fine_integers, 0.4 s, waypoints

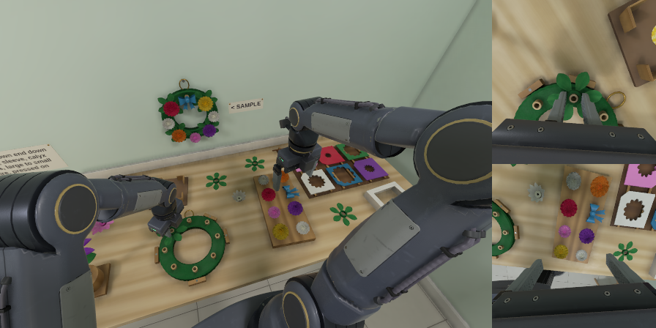R 352 -361 226, 0 0 -100, 0 -100 0, 110. L 479 17 39, 9 8 -99, 63 -77 0, 26. Base. Camera 44 -39 722, 62 -33 -72, -47 -88 0
35179,-36128,22626,-31395,16,28,11000,47946,1682,3864,-29119,-10390,-1780,2581,0,0,0

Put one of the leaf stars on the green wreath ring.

41310,-32871,20299,-31405,2,13,7000,47990,1708,7511,-29116,-10393,-1775,3582,7,-5,3
